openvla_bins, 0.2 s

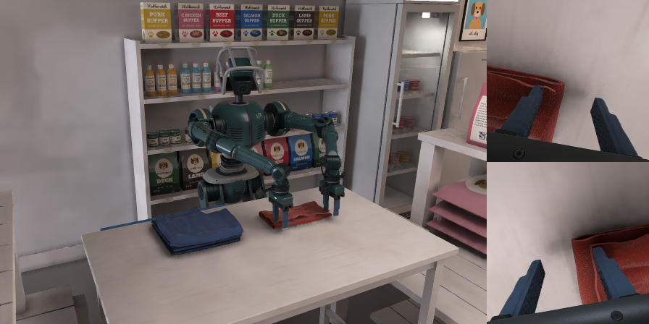R 147 237 1723, 1 96 29, -45 -25 86, 57. L 369 203 1826, 3 96 28, 45 24 -86, 56. Base. Camera 1723, 1 -95 -33

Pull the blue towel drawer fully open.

130 122 121 121 129 125 131 129 122 121 123 129 125 127 128 128 128
